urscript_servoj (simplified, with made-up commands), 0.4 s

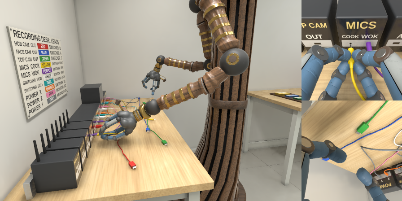R joints -7 -20 18 120 10 -77 -39, 497 -332 130, 42 0 -91, 78 50 37, 32, tips 0 -26 162, 146 0 158, 0 26 163, -145 0 158. L joints -40 -36 29 95 -67 -28 -127, 500 480 59, 83 37 -43, 56 -53 64, 7, tips 0 14 178, 15 0 176, 1 -13 178, -12 1 178. Torso joints 601. Base. Camera 40 1211 436, 26 -93 -25, -96 -27 -3
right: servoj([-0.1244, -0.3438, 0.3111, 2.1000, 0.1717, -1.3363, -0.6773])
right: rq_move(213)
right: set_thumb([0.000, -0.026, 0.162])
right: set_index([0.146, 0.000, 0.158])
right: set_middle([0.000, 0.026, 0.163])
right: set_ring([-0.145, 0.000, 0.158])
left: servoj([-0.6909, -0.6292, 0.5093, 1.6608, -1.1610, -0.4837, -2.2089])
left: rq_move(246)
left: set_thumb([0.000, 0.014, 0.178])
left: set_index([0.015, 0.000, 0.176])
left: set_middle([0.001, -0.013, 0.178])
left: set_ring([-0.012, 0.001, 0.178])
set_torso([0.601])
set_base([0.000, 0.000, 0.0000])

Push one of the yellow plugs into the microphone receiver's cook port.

left: servoj([-0.6789, -0.6018, 0.5256, 1.6032, -1.3055, -0.4365, -2.0851])
left: rq_move(255)
left: set_thumb([0.000, 0.005, 0.173])
left: set_index([0.006, 0.000, 0.171])
left: set_middle([0.000, 0.002, 0.169])
left: set_ring([0.002, 0.000, 0.170])
set_base([0.000, 0.000, 0.0001])
